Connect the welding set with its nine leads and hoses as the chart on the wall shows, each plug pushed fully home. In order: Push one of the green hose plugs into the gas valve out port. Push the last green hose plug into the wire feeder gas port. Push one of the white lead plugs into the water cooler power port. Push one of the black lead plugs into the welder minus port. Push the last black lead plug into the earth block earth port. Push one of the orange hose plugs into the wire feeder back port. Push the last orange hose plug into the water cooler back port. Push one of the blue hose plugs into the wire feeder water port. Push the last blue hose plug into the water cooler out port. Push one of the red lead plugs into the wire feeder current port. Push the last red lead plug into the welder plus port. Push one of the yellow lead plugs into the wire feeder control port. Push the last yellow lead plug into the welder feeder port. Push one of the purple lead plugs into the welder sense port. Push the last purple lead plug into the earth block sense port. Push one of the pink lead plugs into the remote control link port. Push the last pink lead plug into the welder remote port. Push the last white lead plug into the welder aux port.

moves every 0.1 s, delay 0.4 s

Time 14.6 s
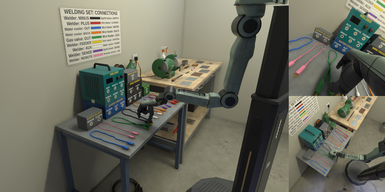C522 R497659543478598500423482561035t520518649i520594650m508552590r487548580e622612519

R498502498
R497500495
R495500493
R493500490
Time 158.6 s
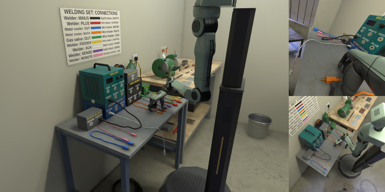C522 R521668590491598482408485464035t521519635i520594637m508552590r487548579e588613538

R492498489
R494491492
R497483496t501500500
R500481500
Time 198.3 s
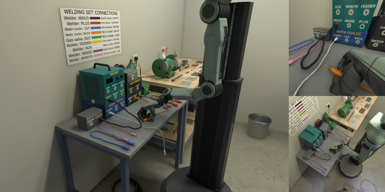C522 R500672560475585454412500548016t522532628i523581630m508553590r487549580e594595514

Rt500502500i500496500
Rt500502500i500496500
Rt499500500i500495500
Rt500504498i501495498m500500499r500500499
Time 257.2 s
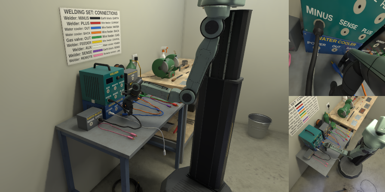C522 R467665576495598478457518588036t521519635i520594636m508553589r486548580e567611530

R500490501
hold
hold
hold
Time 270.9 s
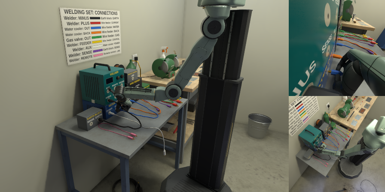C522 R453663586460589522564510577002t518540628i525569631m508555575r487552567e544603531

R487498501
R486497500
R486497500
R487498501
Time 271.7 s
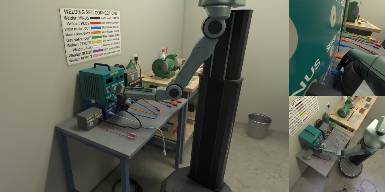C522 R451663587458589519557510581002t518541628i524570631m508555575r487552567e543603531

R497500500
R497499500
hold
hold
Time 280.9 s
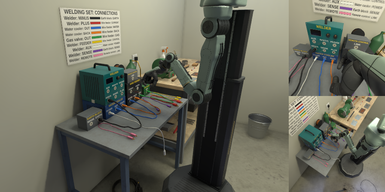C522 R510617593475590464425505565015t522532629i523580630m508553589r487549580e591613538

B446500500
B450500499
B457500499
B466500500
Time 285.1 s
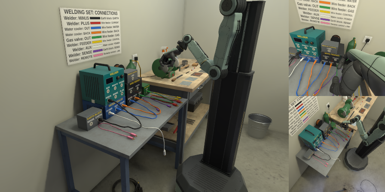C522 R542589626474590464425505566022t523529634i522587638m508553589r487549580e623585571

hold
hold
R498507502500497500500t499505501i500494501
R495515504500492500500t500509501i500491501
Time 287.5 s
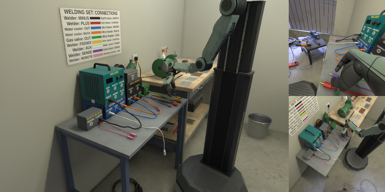C522 R560650625528590467424499435012t520534648i521578649m508552589r487548579e607578598

hold
hold
hold
hold
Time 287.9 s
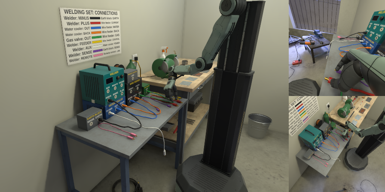C522 R561657625530590467426500433018t519530648i520582650m508553590r487548579e606577599

R501504500
R502509501500499500500
R503514502
R502517502
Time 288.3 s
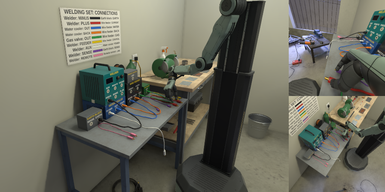C522 R561657625530590467426500433019t519530648i520583650m508553590r487548579e607577599

R501517501
R501514501
R501510500
R500506500
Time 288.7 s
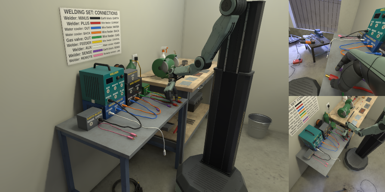C522 R562662625530590467426500433019t519530648i520583650m508553590r487548579e605575602

hold
hold
hold
Rt499500501
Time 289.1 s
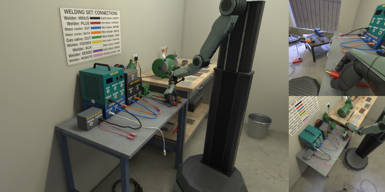C522 R563667626530590467426500433019t520530648i520583650m508553590r487548579e603574606

hold
Rt498499501
hold
Rt497499500
Rt498503500i500497500
Rt499506500i501494500
hold
Rt499507499i501494500
Rt498507499i500494500
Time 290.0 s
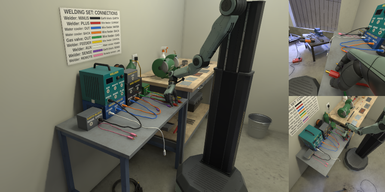C522 R562667626530590468426500433018t521530649i520583650m508553590r487548579e603574605

Rt498506499i500494500
Rt499507498i501493498m500500499
Rt501522492i504478491m500500497r500500497
Rt503537484i507465483m500499496r500500496
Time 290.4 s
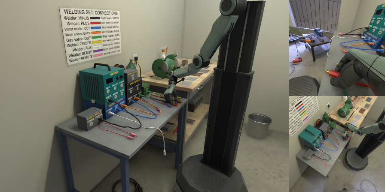C522 R562667626530590468426501433010t521535649i521576650m508553590r487548579e603574605

Rt504542481i508462480m500500496
Rm500500496r500500497
R500496499m500500496r500500497
R500491499m500500496r500500497
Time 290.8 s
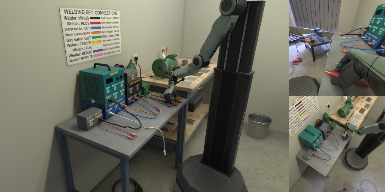C522 R562667626530590468426500433007t521537649i521573650m508553588r487549578e603574605

R500484500t503535485i506468485m500500496r500501497
R501479499t503528490i505474490m500500496r500501497
R501481499t501521493i503481493m500500496r500501497
R500487499t502525491i502476491m500500497r500501497
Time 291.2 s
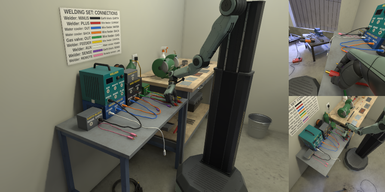C522 R562666626530590468426500433005t521538648i521572650m508552583r487549574e604575604

R500494500t504529489i502472488m500501497r500501497
Rt506534487i506469486r500501498
Rt506537484i507465483m500501499r500502499
Rt506540481i508462480
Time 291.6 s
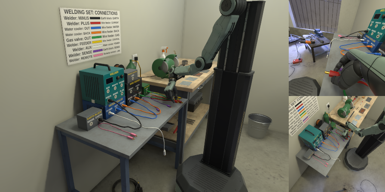C522 R563658625530590468426500433006t519538648i523573650m508553578r487550570e607577600

R500498500
R499492500500503500500i508462481
R498485500501507500500
R498476500501512500500
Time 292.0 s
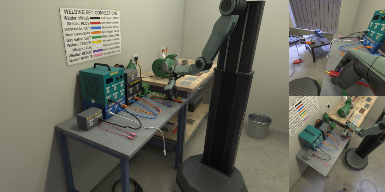C522 R563657625530590468426500433006t520538648i521573650m508554576r487552567e607577600

R497468499500516500500
R497463499500519500500
R496460500501521499500
R496457500501522499500
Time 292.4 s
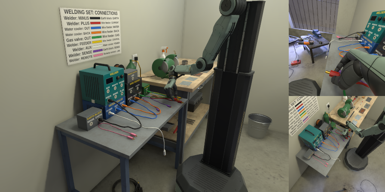C522 R562653626527590466421501438006t520538648i521573650m508554576r487552567e610579595

R496453499500524499500
R495450498500525499500t507540482
R493446498498526499500
R490442498495526499500
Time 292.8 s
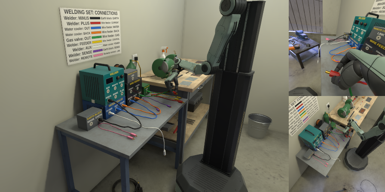C522 R560636626517591461407502464006t520538648i521573650m508554576r487552567e617583585

R486439498490525500500
R482438497486522501500
R480437496484520502500
R479436496482519504500
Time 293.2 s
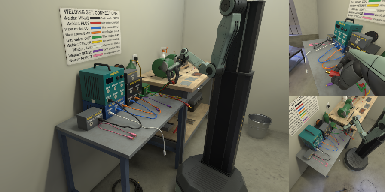C522 R556613625502590457400503502006t520538648i521573650m508554576r487552567e621585578

R478436496481519506500
R478434496480518507500
R480433497480516507500
R482432500481515507500
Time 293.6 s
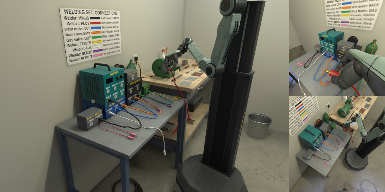C522 R548585623483580442406505534006t522538648i521573650m508554576r487552567e619584583

R482432501481513506500
R481431501481511506500
R479431500481509507500
R475431496481509507500
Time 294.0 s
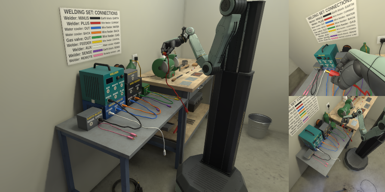C522 R537555621458558430418509556006t521538648i521573650m508554576r487552567e615581592

R472434491482508507500
R470440487483508506500
R469452483484506504500
R469467478486504502500
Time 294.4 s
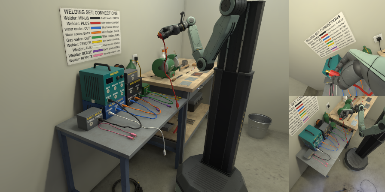C522 R528523621442533425426518565006t521538648i521573650m508554576r487552567e606574605

R469481474488503501500
R470493471490502499500
R470501468494504498500
R471503467498509499500
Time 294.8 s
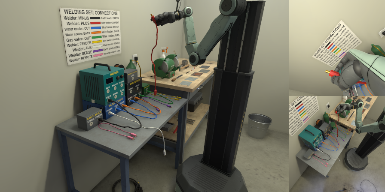C522 R514498615433510426431529567006t521538648i521573650m508554576r487552567e592567610

R475503469500513500500
R481502474502515500500
R485502478504516500500
R486502480505516500500
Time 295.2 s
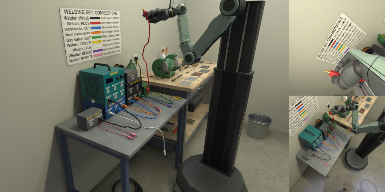C522 R499495603429501429435537566006t521538648i521573650m508554576r487552567e583568600

R488504482505515501500
R490508483504516501500
R492510484504517501500
R493512484504517502500
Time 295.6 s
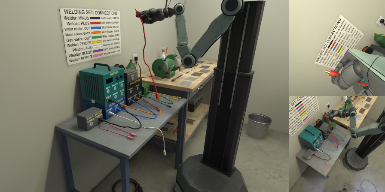C522 R490495593415503447451534580006t521538648i521573650m508554576r487552567e577570585

R497519487504517503500
R501525489505517504500
R503527491505517505500
R506531493504516505500
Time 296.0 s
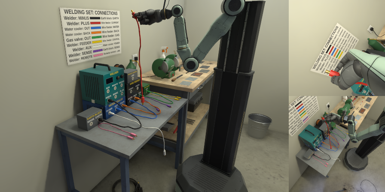C522 R485498587405504468471528591006t521538648i521573650m508554576r487552567e579573569

R508535495504516506500
R509537496505517507500
R510543498505517505500
R510552502505517503500
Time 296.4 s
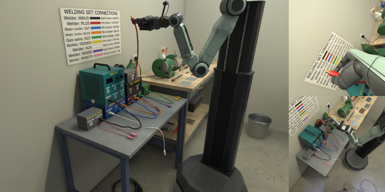C522 R485509583400499493493520598006t521538648i521573650m508554576r487552567e594580560

R507558509504514500500
R503560516501510495500
R500560522498506490500
R498560524496502487500
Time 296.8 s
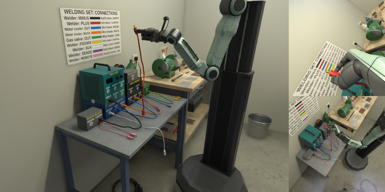C522 R489526583402490518516513598006t521538648i521573650m508554576r487552567e608584559

R498561524492500485500
R499560524488500483500
R500559524485500481500
R501558524481500481500
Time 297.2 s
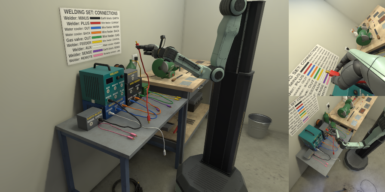C522 R491552590405499530529510595006t521538648i521573650m508554576r487552567e615585561

R502557524480501480500
R503556523481501479500
R504556521483501478500
R505556520485501476500
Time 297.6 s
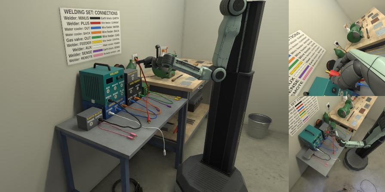C522 R490580601407527526533521592006t521538648i521573650m508554576r487552567e617585563

R505556518488502475500
R504554517490502476500t507540482
R500548517491501479500
R494540517493501483500
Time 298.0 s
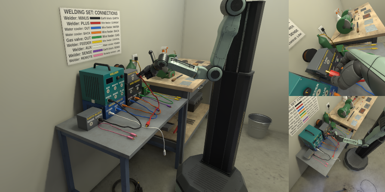C522 R493607610421560515543535584006t521538648i521573650m508554576r487552567e609584566

R487529516495501488500
R481519516498500493500
R480510514499500497500
R483505510
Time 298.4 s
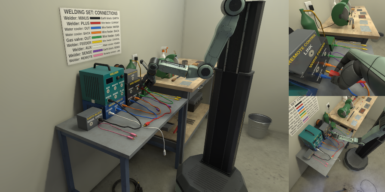C522 R494631618445583505555532577006t522538648i521573650m508554576r487552567e594580571

R488501507
R494499504
R498499501t506539483i508463482
Rt505532487i506470486m500501499r500500499
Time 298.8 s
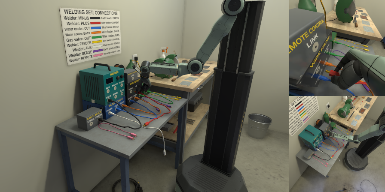C522 R487640624453588502558530576006t522538648i521573650m508554576r487552567e581574576

Rt504525491i504476491m500501498r500501498
Ri504477491r500500499
Rt504529489i505473488m500499500
Rt505533487i506469486r500499501
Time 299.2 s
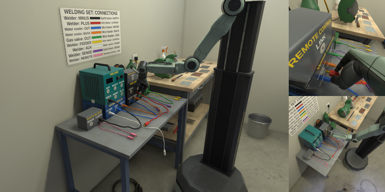C522 R484640626453588502558530576006t522538648i521573650m508554575r487552567e579572577

Rt505537484i507465483m500500501
Rt506540482i508462481
Rt505540482m500500501
R499499501500498500500
R499499501500496500500
R499499502500495500500
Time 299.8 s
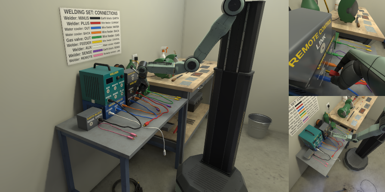C522 R484640626452588502558530576006t522538648i521573650m508554575r487552567e579573577

R498500502500494500500
R497500502
R497499502
R498499501
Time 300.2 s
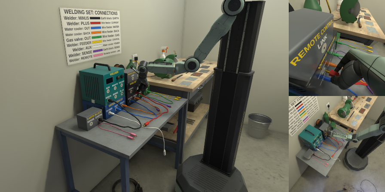C522 R484640626452588500554530579006t522538648i521573650m508554575r487552567e580573577

hold
hold
hold
hold
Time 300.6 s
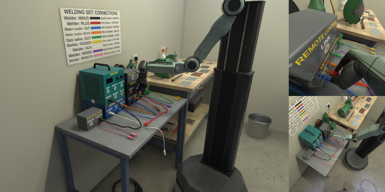C522 R483640627452588498551530581006t522538648i521573650m508554575r487552567e580573577

R500500500500499499500
hold
R498500501
R497500502499499500500
R496499502
R497499502
